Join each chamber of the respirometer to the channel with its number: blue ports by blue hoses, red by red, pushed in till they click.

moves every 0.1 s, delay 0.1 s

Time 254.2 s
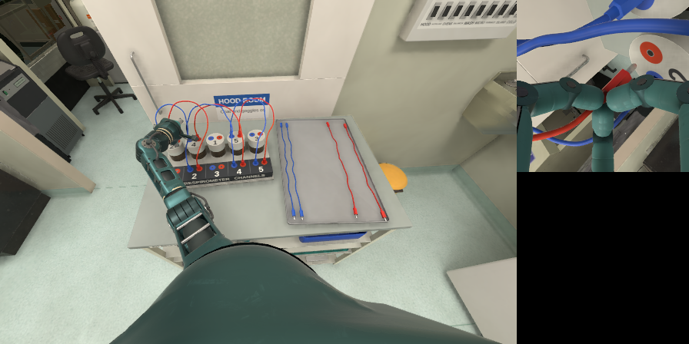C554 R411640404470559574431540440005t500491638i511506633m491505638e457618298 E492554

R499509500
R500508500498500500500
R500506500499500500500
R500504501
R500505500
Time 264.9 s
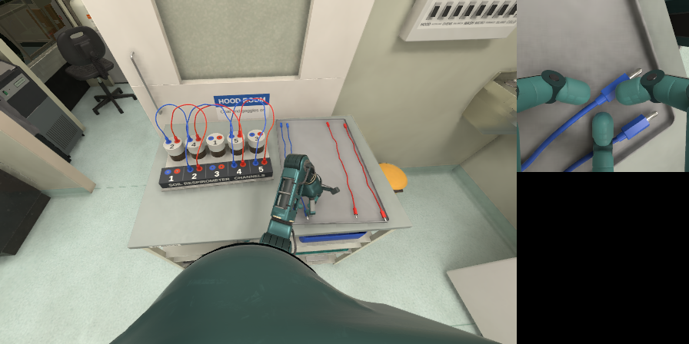C554 R547678330504593463418481446025t500479637i518510636m482510637e511641283 E492554

hold
R500504500t500506500i496498501m504497500
R500505500
R500507500t500506500
R500508500t500504500i496498501m504497500
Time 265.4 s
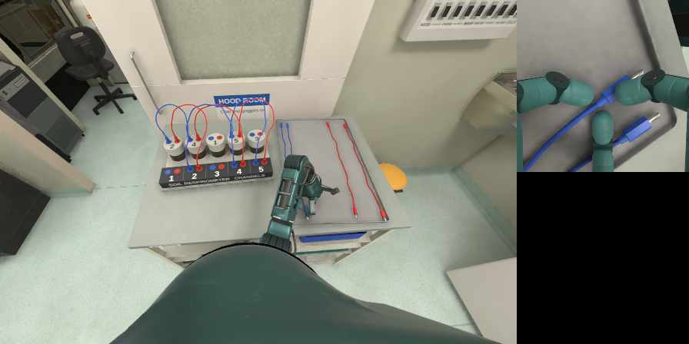C554 R548678331504593463418482446019t500485637i517510636m485508637e511641283 E492554

R500509501t500504500m504497500
Rt500504500i499500502m504497500
Rt500504500i501501502m504498500
R500509501t500505500m499500500
Rt500501499i498499501m503499499
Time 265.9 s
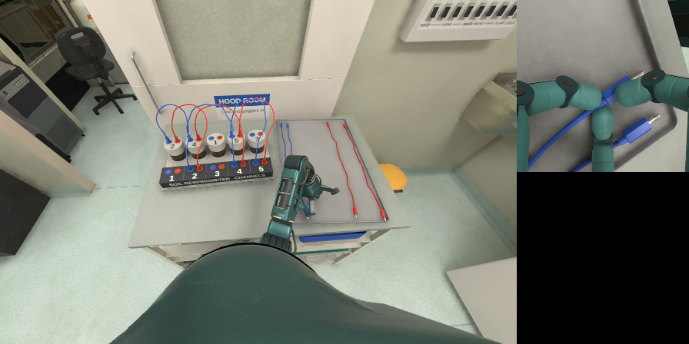C554 R548678331504593463418482445012t500490637i518511634m489506636e511641284 E492554

Rt500503497i495497499m506497496
Rt500503497i494496499m507496496
Rt500504497i494496499m507496496
Rt500505497m508496496
R500507500t500505496i495497499m508495495
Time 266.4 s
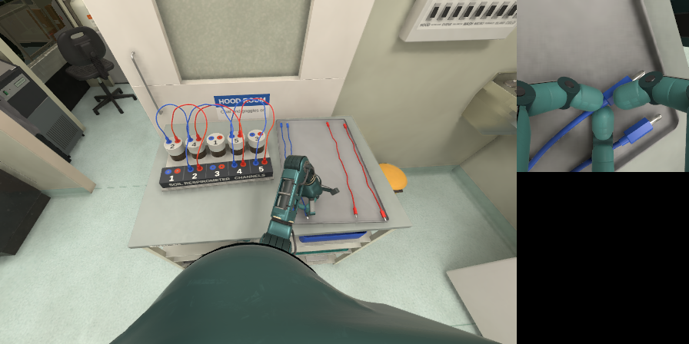C554 R548678331504593463418482445009t500491636i515509632m490506635e511641283 E492554

R500504500
R500499500
R500494500t500503498i501501503m505497498
R500488500
R500483500
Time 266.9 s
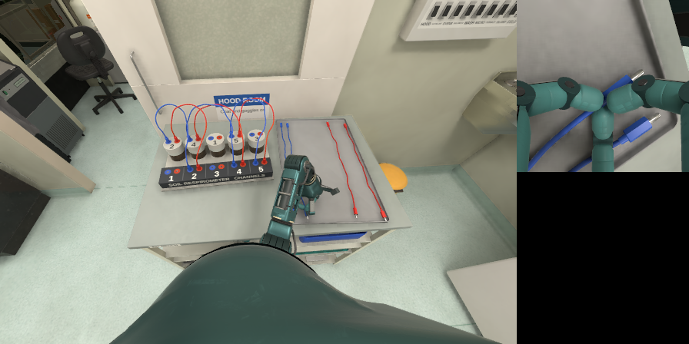C554 R547677330503593463418481446006t500491636i511507632m490506636e511641282 E492554

R500481500
R500481500
R500482500
R500489500
hold
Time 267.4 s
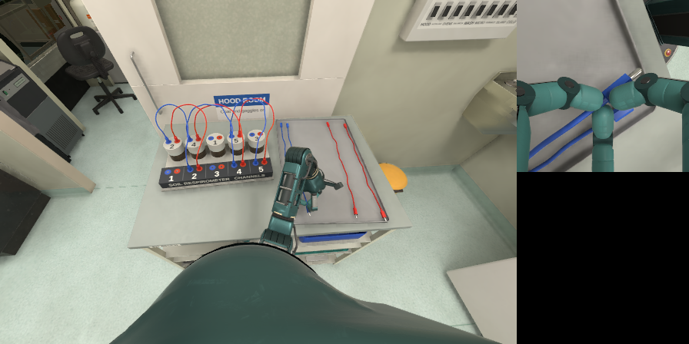C554 R547667330504593463418481445008t500491636i513508634m490506636e512639286 E492554

hold
hold
hold
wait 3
R499488502503501497500
R499473505507502494500
